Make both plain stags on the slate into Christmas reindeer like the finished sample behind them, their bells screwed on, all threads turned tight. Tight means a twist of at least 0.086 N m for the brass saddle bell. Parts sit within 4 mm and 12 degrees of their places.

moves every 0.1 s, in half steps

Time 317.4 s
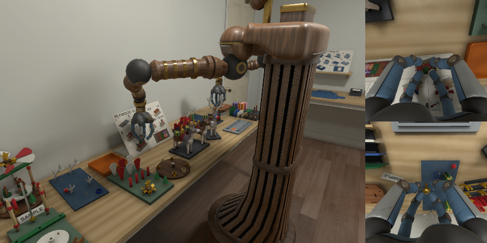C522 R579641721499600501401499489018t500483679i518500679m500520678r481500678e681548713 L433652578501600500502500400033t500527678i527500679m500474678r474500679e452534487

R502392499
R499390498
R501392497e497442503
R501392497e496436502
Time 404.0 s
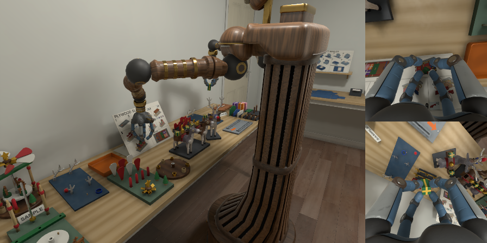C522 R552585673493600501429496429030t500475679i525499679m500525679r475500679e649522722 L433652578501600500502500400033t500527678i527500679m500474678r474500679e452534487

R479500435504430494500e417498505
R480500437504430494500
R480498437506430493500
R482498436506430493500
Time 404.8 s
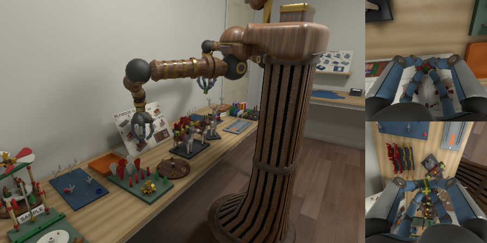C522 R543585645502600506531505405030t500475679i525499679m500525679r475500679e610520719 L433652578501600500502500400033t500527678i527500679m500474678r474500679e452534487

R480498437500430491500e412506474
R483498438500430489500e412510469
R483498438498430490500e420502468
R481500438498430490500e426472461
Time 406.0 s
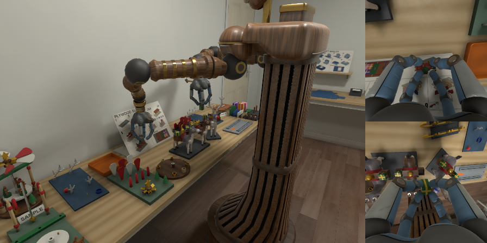C522 R531604611512598514599488507030t500475679i525499679m500525679r475500679e564530697 L433652578501600500502500400033t500527678i527500679m500474678r474500679e452533487

R505596502e500560500 Le497508503
R503576501e503548501
R502556499
R503530501
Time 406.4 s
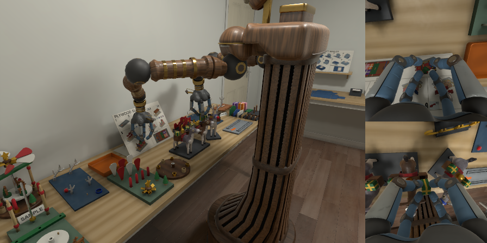C522 R531625611511598514599488507030t500475679i525499679m500525679r475500679e564541696 L433652578501600500502500400033t500527678i527500679m500474678r474500679e452533487

hold
R503498501
hold
hold
R503500501
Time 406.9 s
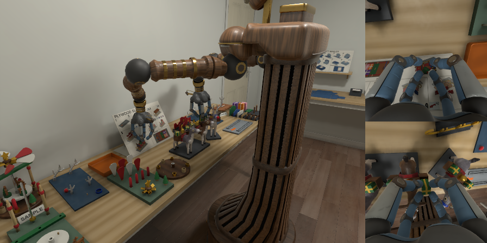C522 R531626611510599513599489507030t500475679i525499679m500525679r475500679e564542696 L433652578501600500502500400033t500527678i527500679m500474678r474500679e452534487

R502502504496502502500
R502502505
R503502503
R504506500
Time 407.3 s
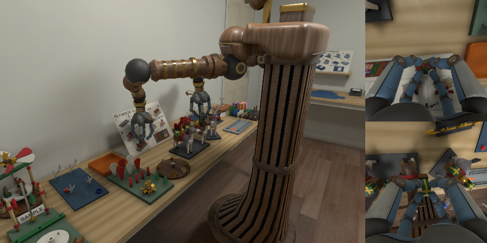C522 R531627612510599512599489506030t500475679i525499679m500525679r475500679e566543697 L433652578501600500502500400033t500527678i527500679m500474678r474500679e452534487

R502508499
R502510499
R504510500
R504510500
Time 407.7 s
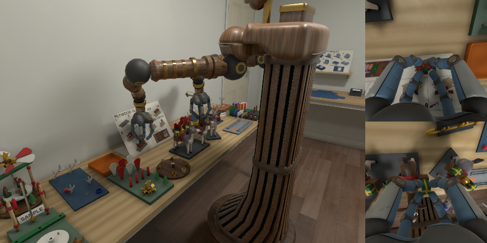C522 R531629611510599512599489506030t500475679i525499679m500525679r475500679e566544697 L433652578501600500502500400033t500527678i527500679m500474678r474500679e452534487

R503510501
R503510501
R503510501
R503510501
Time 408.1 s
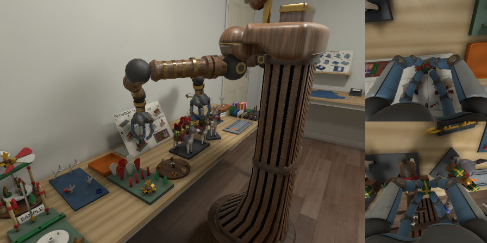C522 R531632612510599512599489506030t500475679i525499679m500525679r475500679e566546697 L433652578501600500502500400033t500527678i527500679m500474678r474500679e452534487

R503508501
R502508499
R504510498
R504510500
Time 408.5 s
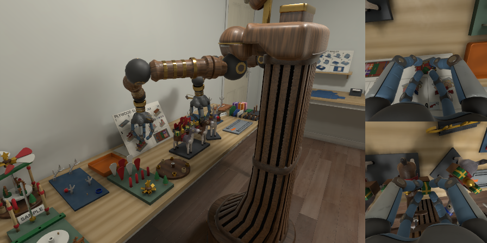C522 R531634612510599512599489506030t500475679i525499679m500525679r475500679e566547697 L433652578501600500502500400033t500527678i527500679m500474678r474500679e452534487

R503510501
R503508501
R504504498
hold
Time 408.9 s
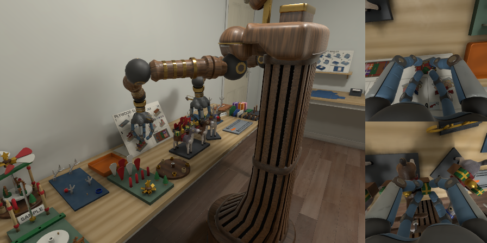C522 R531636612510599512599489506030t500475679i525499679m500525679r476500679e566548697 L433652578501600500502500400033t500527678i527500679m500474678r474500679e452534487

R503500501
R503500501
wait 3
Rt500504498i494500497m500493497r505499498
Rt500501499i498500499m500498499r502500499
Rt500499500i501500500m500501500r499500500
Rt500499500i501500500r498500500
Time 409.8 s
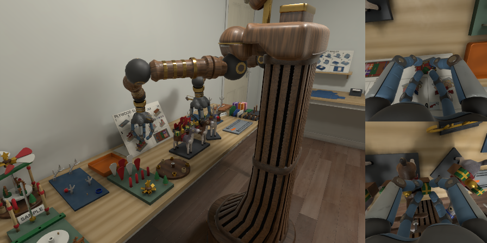C522 R531636612510599512599489506032t500474679i526499679m500525680r475500679e566548697 L433652578501600500502500400033t500527678i527500679m500474678r474500679e452534487

Rt500498500i502500500m500502500r498500500
Rt500497500i502500500m500502500r497500500
Rt500495500i505500500m500507500r493500501
Rm500506500r492500501
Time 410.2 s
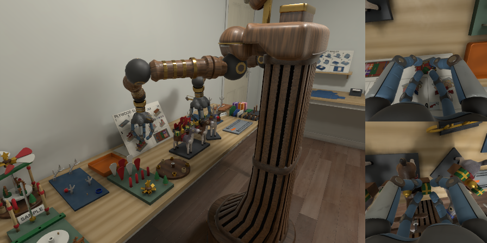C522 R531636612510599512599489506038t500471679i529499679m500528680r473500678e566548697 L433652578501600500502500400033t500527678i527500679m500474678r474500679e452534487

Ri503501500m500504499r492500501
Rr498500500
hold
hold
R503494501r501500500
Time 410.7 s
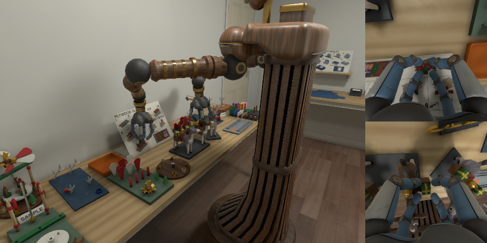C522 R531636612510599512599489506044t500468679i532500679m500532679r467500679e566548697 L433652578501600500502500400033t500527678i527500679m500474678r474500679e452534487

R504474500
R504450500e499470503
R502426499e497452503
R502410499e501448506
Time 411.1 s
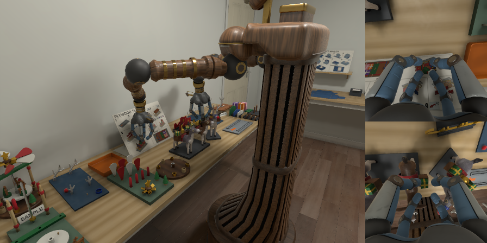C522 R531626612510599512599490506044t500468679i532500679m500532679r468500679e566542698 L433652578501600500502500400033t500527678i527500679m500474678r474500679e452534487

R503400501e502444504
R503394501e503440503 Le496504506
R503394501e502444499
R503394503500504500500e507440501
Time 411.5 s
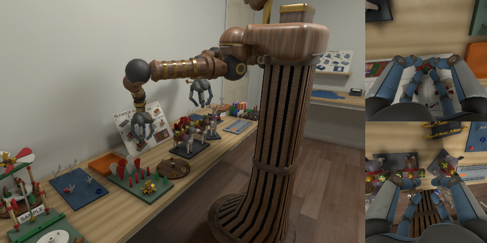C522 R531604612509599512599490506044t500468679i532500679m500532679r468500679e566529698 L433652578501600500502500400033t500527678i527500679m500474678r474500679e452533487

R502396519500512500500
R502406539501524502500
R501430565502540504500
R499454590502556505500e580468545
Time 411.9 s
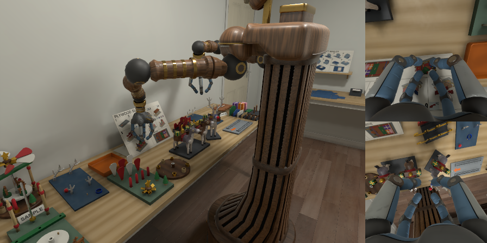C522 R531584620509599511599492488044t500468679i532500679m500532679r468500679e575518703 L433652578501600500502500400033t500527678i527500679m500474678r474500679e452533487

R498478604503564507500e589476548
R500492607503566507500e590486543
R500498607503566507500
R499498606506568508500
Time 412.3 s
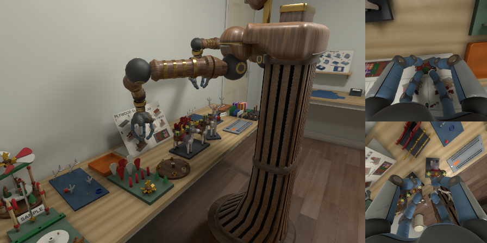C522 R530581640508599508585497447044t500468679i532500679m500532679r468500679e596514713 L433652578501600500502500400033t500527678i527500679m500474678r474500679e452533487

R499500606506566508500
R499498606503566507500e570496519
R499498606503566507500e566494516
R499498606503566507500e560494512
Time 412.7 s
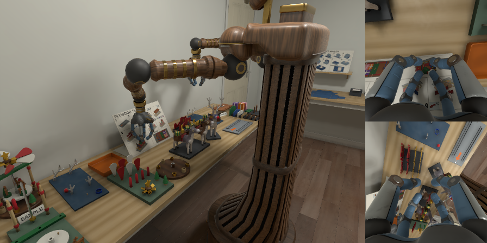C522 R529581666507600506541503409044t500468679i532500679m500532679r468500679e612513718 L433652578501600500502500400033t500527678i527500679m500474678r474500679e452533487

R499500606503566507500
R499500606502566505500
R499498606502566505500e537502505
R499498606502566505500e532498503
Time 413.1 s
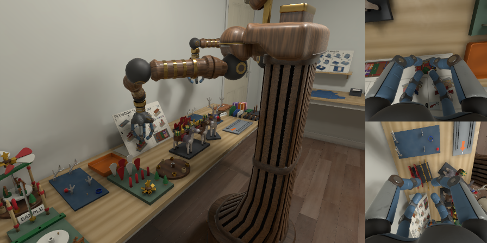C522 R528581690505600504491504401044t500468679i532500679m500532679r468500679e624513720 L433652578501600500502500400033t500527678i527500679m500474678r474500679e452533487

R500498603502566505500e528500503
R498498604502566505500e519502503
R498498604502566505500e512502501
R498500604502566504500e503504501
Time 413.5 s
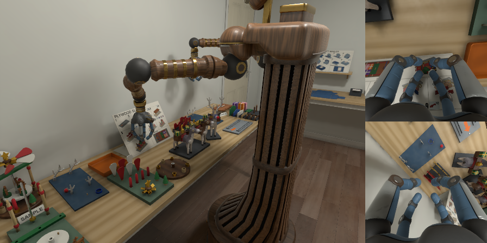C522 R527581714503600502443504418044t500468679i532500679m500532679r468500679e629513721 L433652578501600500502500400033t500527678i527500679m500474678r474500679e452533487

R498500604502566504500e496502500
R498500604502566504500
R498504602502566504500
R496516598502564504500e478516501
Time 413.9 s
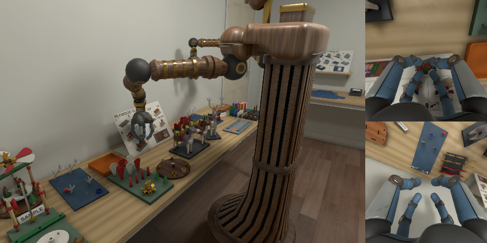C522 R527581734502600500412502452044t500468679i532500679m500532679r468500679e629515721 L433652578501600500502500400033t500527678i527500679m500474678r474500679e452533487

R496544585502554504500e481526502
R498568564502542504500e480542505
R501590537501524502500e485550505
R499600513503510501500
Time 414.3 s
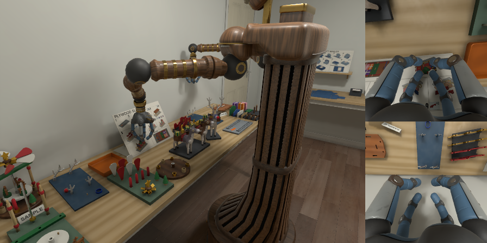C522 R526596752501600499401500489044t500468679i532500679m500532679r468500679e626522722 L433652578501600500502500400033t500527678i527500679m500474678r474500679e452533487

R500604500
R500606496e492564501
R500606496e487560499
R500604496e486560498
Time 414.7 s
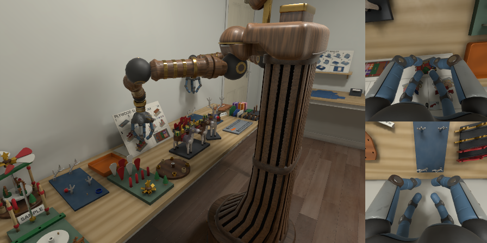C522 R526619753501600500400501490044t500468679i532500679m500532679r468500679e625535723 L433652578501600500502500400033t500527678i527500679m500474678r474500679e452533487

R501604497e485560496
R502602499501500502500e484558494
R501598497e479556492
R501592497e478554490
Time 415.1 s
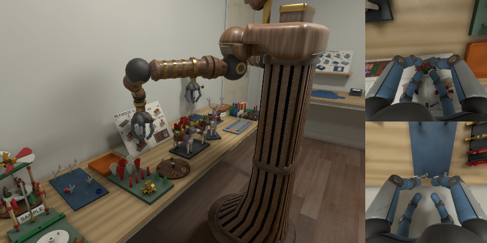C522 R526643753500600500400500490044t500468679i532500679m500532679r468500679e623547721 L433652578501600500502500400033t500527678i527500679m500474678r474500679e452533487

R501572497
R502550499
R504526498
R502508499
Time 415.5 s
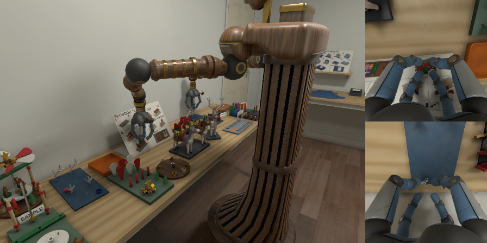C522 R526655753500600500400500490044t500468679i532500679m500532679r468500679e621554720 L433652578501600500502500400033t500527678i527500679m500474678r474500679e452533487

hold
hold
hold
Rt500505500i495500500m500496500r505500500
hold
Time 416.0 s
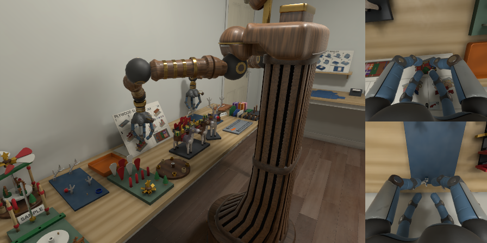C522 R525655753500600500400500490044t500469679i532500679m500532679r468500679e621555720 L433652578501600500502500400033t500527678i527500679m500474678r474500679e452533487

Rm500495500
Rt500502499i495500498m500496499r504500498
R501510497t500505498i491500496m500492497r508500496
R501534497t500500501i500500499m500499500r501500500
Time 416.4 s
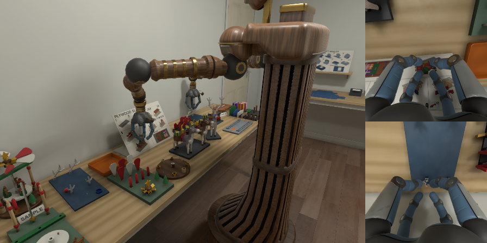C522 R525656752500600500400500490031t500475678i524500678m500526678r475500677e621555720 L433652578501600500502500400033t500527678i527500679m500474678r474500679e452533487

R501554497t500499501i503500501
R501562497r496500502e477532488
R501556497
R502540499
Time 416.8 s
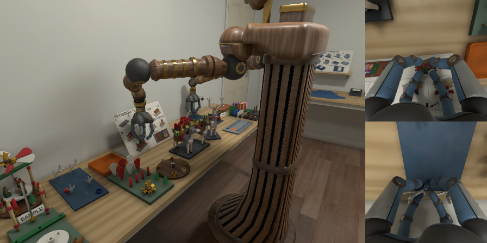C522 R525668752500600500400500490032t500474679i526500678m500526678r474500678e618562718 L433652578501600500502500400033t500527678i527500679m500474678r474500679e452533487

R502524499
R502510499
hold
hold
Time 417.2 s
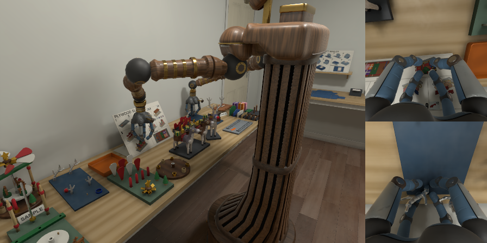C522 R525672752500600500400500490033t500474679i527500678m500526678r473500679e617564717 L433652578501600500502500400033t500527678i527500679m500474678r474500679e452533487

hold
Rt500503500i498500500m500498500r502500500
Rt500505500i496500500m500496500r504500500
Rt500505500r504500500
Rt500505500i496500500m500496500r505500500
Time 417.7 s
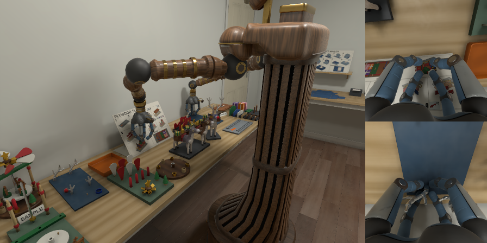C522 R525672752500600500400500490025t500479679i523500679m500523679r476500679e617564717 L433652578501600500502500400033t500527678i527500679m500474678r474500679e452533487

Rt500505500i496500500m500496500r505500500
Rt500505500i496500500m500496500r505500500
Rt500505500i495500500m500495500r505500500
Rt500505500i495500500m500495500r505500500
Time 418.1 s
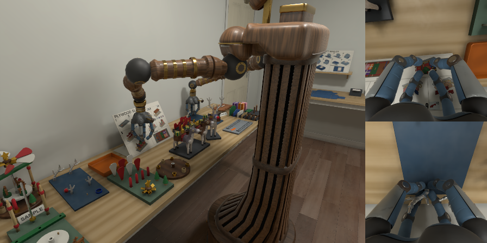C522 R525672752500600500400500490015t500484679i519500679m500518679r482500679e617564717 L433652578501600500502500400033t500527678i527500679m500474678r474500679e452533487

Rt500501500i495500500m500495500r505500500
Ri500500499m500500499r505500500
R502500499t500502499i498500499m500498499r501500500
Rt500507497i493500497m500494497r505500497
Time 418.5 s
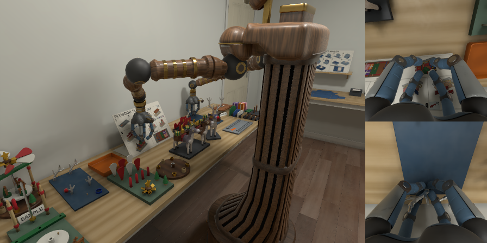C522 R525672752500600500400500490014t500484680i519500679m500518679r485500680e617564717 L433652578501600500502500400033t500527678i527500679m500474678r474500679e452533487

Rt500508496i490500495m500490495r508500495
Rt500506497i492500496m500492496r506500496
hold
hold
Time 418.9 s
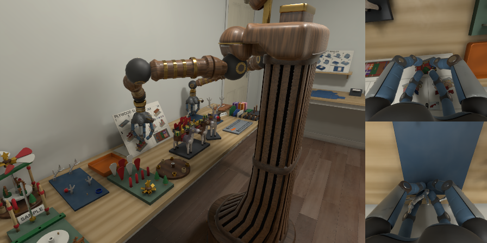C522 R525673752500600500400500490012t500485679i517500679m500517679r485500679e617564717 L433652578501600500502500400033t500527678i527500679m500474678r474500679e452533487

R502496499
R502480499
R502460499
R502436499e504466509
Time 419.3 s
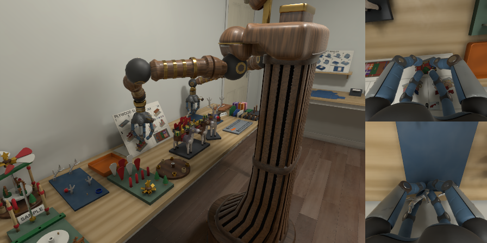C522 R525667752500600500400500490012t500485679i517500679m500517679r485500679e618562718 L433652578501600500502500400033t500527678i527500679m500474678r474500679e452533487

R502416499e503456512
R502400499e509446511
R501394497t500506497i491500496m501491496r508500496e507446510
R502390499t500507496i490500495m501490495e506444508
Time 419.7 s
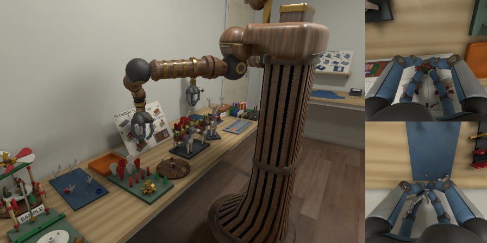C522 R525645752499600501400500490012t500486679i517500679m500517679r485500679e623550721 L433652578501600500502500400033t500527678i527500679m500474678r474500679e452533487

R502390499r509500495e501446506
R502388499e500446504
R502390499e499448503
R502390499e496448502
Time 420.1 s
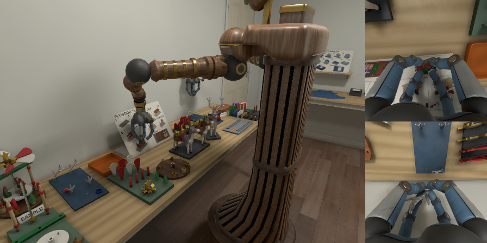C522 R525621752500600501400500490012t500486679i517500679m500517679r485500678e625537723 L433652578501600500502500400033t500527678i527500679m500474678r474500679e452534487

R501390497e493444499 Le496506506
R502390490500496500500e495444498
R504398479499488498500e494452496
R505410452500474500500e501456497
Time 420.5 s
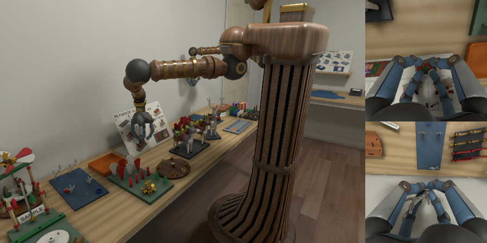C522 R525600750500600501401500486012t500486679i517500679m500517679r485500678e627524722 L433652578501600500502500400033t500527678i527500679m500474678r474500679e453534487

R506432425498460501500e512466497
R508460406498450501500e513482499
R510484395497442499500e509498500
R508496391499440498500e503506501
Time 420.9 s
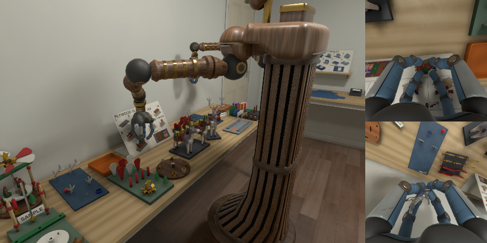C522 R527590728499600500416500446012t500486679i517500679m500517679r485500678e632518722 L433652578501600500502500400033t500527678i527500679m500474678r474500679e453534487

R507502389498440501500e498506501
R509502388498440501500e494508501
R509500388498440501500e489506500
R509500388497440499500e480508500
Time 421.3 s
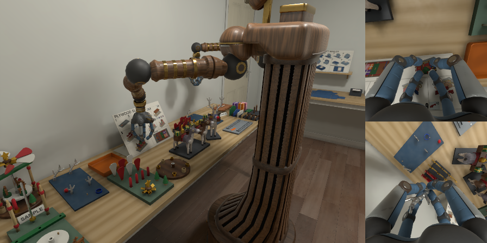C522 R529590704499600500448500415012t500486679i517500679m500517679r485500678e633519722 L433652578501600500502500400033t500527678i527500679m500474678r474500679e452534487

R509500388497440499500e476508500
R507500389498440501500e471508500
R507500389498440501500t500506497i489501494m502490495r508501496e467508500
R509500388498440501500e460510498
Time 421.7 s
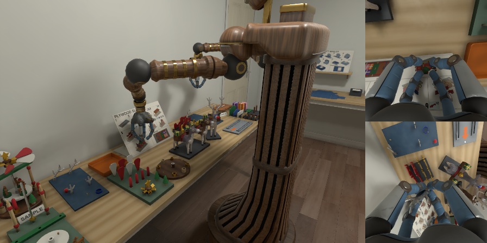C522 R530590679499600500492500400012t500486679i517500679m500517679r485501678e628519722 L433652578501600500502500400033t500527678i527500679m500474678r474500679e452534487

R510500390498440501500e454508496
R508500391498440501500
R508500391498440501500
R508500391498442501500
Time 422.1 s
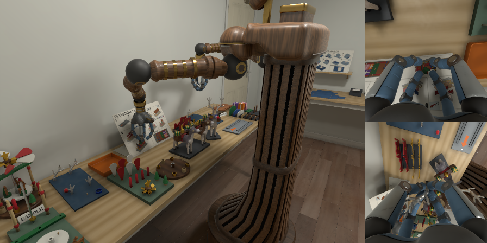C522 R532590658498600499532500405012t500486679i517500679m500517679r485501679e617520720 L433652578501600500502500400033t500527678i527500679m500474678r474500679e452534487

R510500390498442501500e430504485
R510498390498440501500
R511498392500440500500
R511500392500442500500
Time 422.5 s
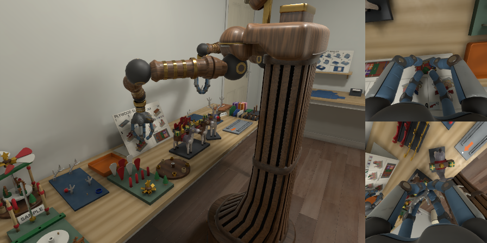C522 R533590634498600499571501429012t500486679i517500679m500517679r485501679e599521716 L433652578501600500502500400033t500527678i527500679m500474678r474500679e452534487

R508500391499442503500e412502465
R509498393499440503500
R511500392498440501500
R511506392498442501500
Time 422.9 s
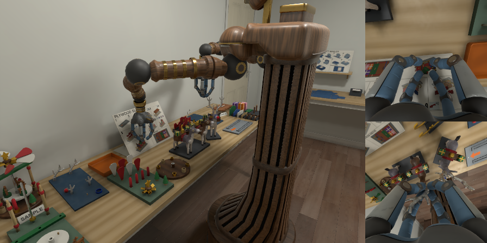C522 R535590610498600499595501468012t500486679i517500679m500517679r485501679e578521706 L433652578501600500502500400033t500527678i527500679m500474678r474500679e452534487

R511514397499444503500e411512439
R510538410499450503500e424522442
R507566429498460501500
R505586458498476501500
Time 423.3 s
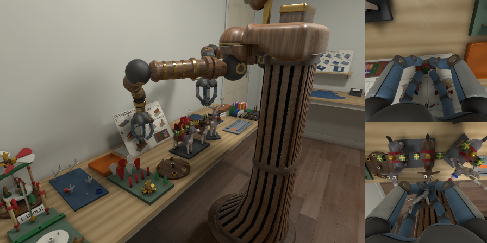C522 R536599589498600498600502506012t500486679i517500679m500517679r485501679e559526692 L433652578501600500502500400033t500527678i527500679m500474678r474500679e452534487

R504590485
R505576498498498501500e498546501
R505556502
R503530501
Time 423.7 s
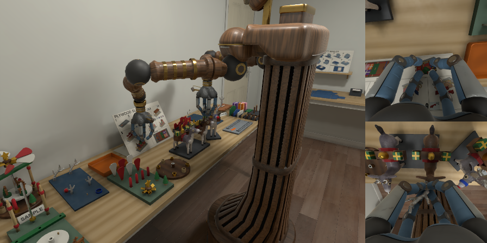C522 R536617587498600498599502511012t500486679i517500679m500517679r485501679e557536690 L433652578501600500502500400033t500527678i527500679m500474678r474500679e452534487

hold
hold
hold
R503500501m501489494r508499495
hold
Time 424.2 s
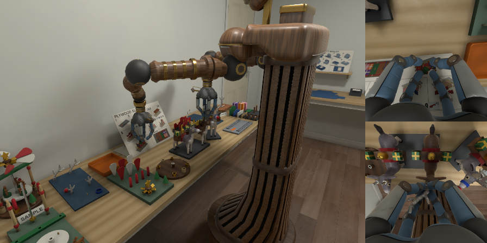C522 R536617587498600497599502511012t500486679i517500679m500517679r485501678e557537690 L433652578501600500502500400033t500527678i527500679m500474678r474500679e453534487

hold
hold
hold
R505498502
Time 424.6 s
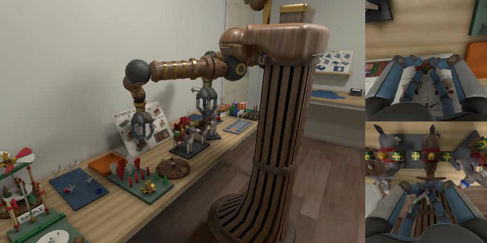C522 R536617587498600497599502511012t500486679i517500679m500517679r485500678e557537690 L433652578501600500502500400033t500527678i527500679m500474678r474500679e452534487

Rr507500496
hold
hold
R500500500502502499500
